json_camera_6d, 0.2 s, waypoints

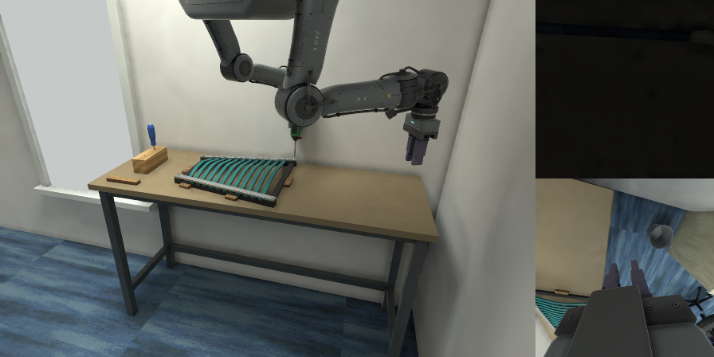R 419 -57 962, 0 90 43, 12 42 -90, 23. L 132 -246 1559, 0 90 44, 92 18 -36, 46. Base. Camera 641, 0 -91 -42
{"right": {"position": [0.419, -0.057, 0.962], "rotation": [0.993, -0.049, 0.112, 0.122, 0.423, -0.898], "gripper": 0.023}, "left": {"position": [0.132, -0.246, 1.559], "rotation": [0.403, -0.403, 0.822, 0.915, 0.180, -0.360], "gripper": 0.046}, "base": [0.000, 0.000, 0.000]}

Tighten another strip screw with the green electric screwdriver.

{"right": {"position": [0.420, -0.057, 0.963], "rotation": [0.993, -0.054, 0.103, 0.116, 0.422, -0.899], "gripper": 0.023}, "left": {"position": [0.131, -0.243, 1.565], "rotation": [0.407, -0.382, 0.829, 0.913, 0.180, -0.365], "gripper": 0.037}, "base": [0.000, 0.000, 0.000]}
